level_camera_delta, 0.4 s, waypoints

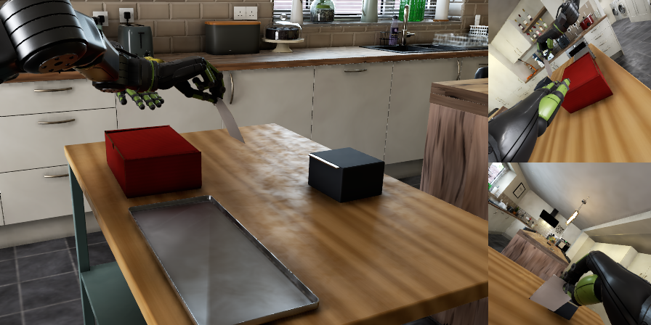R -61 207 1069, 64 71 30, 64 -70 30, 0, tips 15 44 122, 24 52 126, 6 53 124, -10 43 56, -22 42 51. L -290 322 1341, 18 95 -26, -56 32 77, 30, tips 55 -104 75, 27 -143 97, 4 -153 102, -18 -145 97, -39 -122 87. Base. Camera 403, 0 31 95, 100 -1 0

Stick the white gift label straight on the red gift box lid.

R412503537499502500501t505534479i494477488m498480487r500500500l500500500 L500500500500500500501t500500500i500500500m500501501r500501501l499497495 B500500500
